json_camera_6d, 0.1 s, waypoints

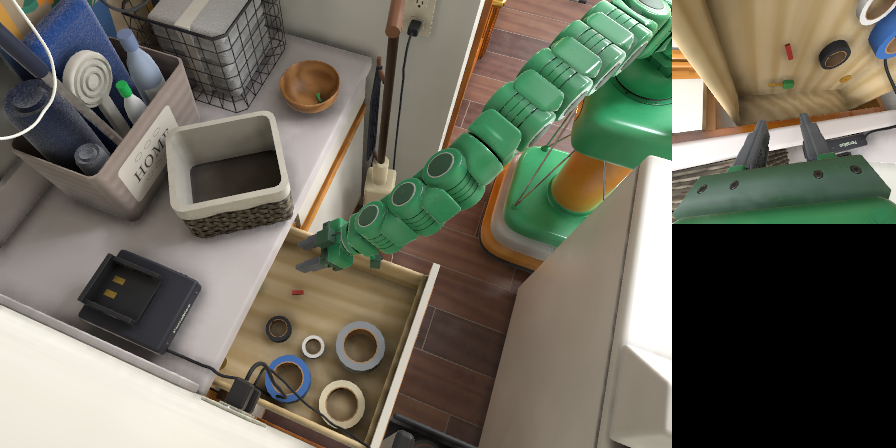R -69 71 1034, -74 30 60, -5 87 -50, 44. Camera 1104, -3 -45 -89
{"arm": {"position": [-0.069, 0.071, 1.034], "rotation": [0.670, 0.397, 0.628, -0.049, 0.867, -0.496], "gripper": 0.044}}

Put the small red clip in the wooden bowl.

{"arm": {"position": [-0.094, 0.128, 1.081], "rotation": [0.640, 0.300, 0.707, 0.086, 0.887, -0.454], "gripper": 0.047}}
